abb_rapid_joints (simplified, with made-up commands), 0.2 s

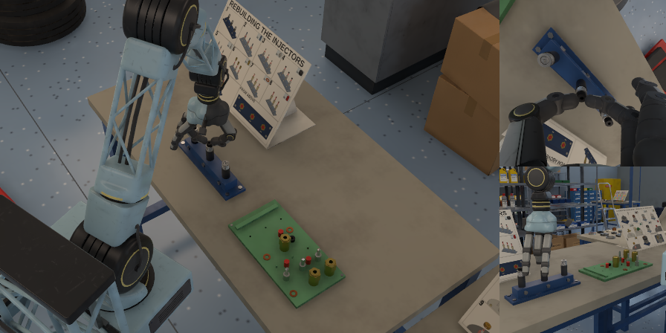R joints -4 27 14 120 -7 34 -93, 585 164 107, -1 4 -100, -43 90 4, 9, tips 0 -18 158, 30 95 176, 0 14 161, -30 95 176. Torso joints 523. Camera -392 -682 1434, 54 39 -74, 58 -81 0
MoveAbsJ [-4.0,26.7,14.3,120.2,-6.8,33.9,-93.0], v10, fine, tool0;
g_MoveTo 8.6;
Set_thumb [0.0,-18.4,158.1];
Set_index [30.3,94.6,176.0];
Set_middle [0.0,13.5,160.6];
Set_ring [-30.3,94.7,176.2];
Set_torso [523.1];

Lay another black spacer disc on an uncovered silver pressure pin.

MoveAbsJ [-4.0,26.5,14.2,120.3,-6.7,34.0,-92.7], v10, fine, tool0;
g_MoveTo 11.9;
Set_thumb [0.0,-20.4,158.2];
Set_index [30.3,94.7,175.9];
Set_middle [0.0,15.5,160.6];
Set_ring [-30.3,94.6,176.3];
